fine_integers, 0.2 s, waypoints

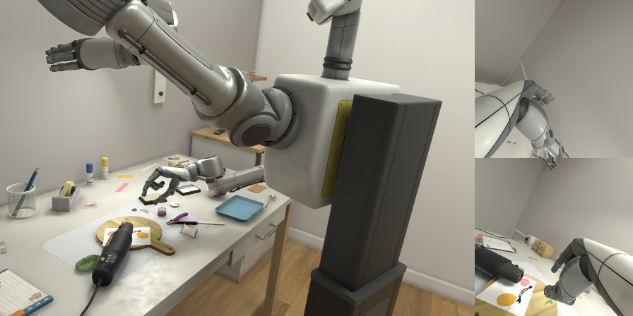R 542 199 114, 7 63 -77, 40 69 60, 17, tips 15 27 134, 16 74 136, 7 47 80, -11 43 71. L 479 444 561, 97 2 -24, 5 -99 10, 104, tips 9 10 133, 25 -112 135, 7 -113 135, -11 -113 131. Camera -460 752 634, 70 -64 -30, -64 -76 11
54158,19906,11428,-6323,-28186,-10287,1682,1475,2747,13426,1628,7405,13554,698,4694,8031,-1061,4348,7136,47947,44436,56121,24322,1569,18990,10370,877,987,13310,2492,-11248,13484,653,-11252,13532,-1133,-11325,13128

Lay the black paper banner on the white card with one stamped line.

54699,17311,14898,-6516,-28336,-8337,3085,1275,1647,13426,1628,8505,13554,692,4684,8030,-1063,4336,7171,47890,44412,56157,24317,1563,19011,10370,878,986,13311,2493,-11248,13484,654,-11252,13532,-1134,-11325,13128
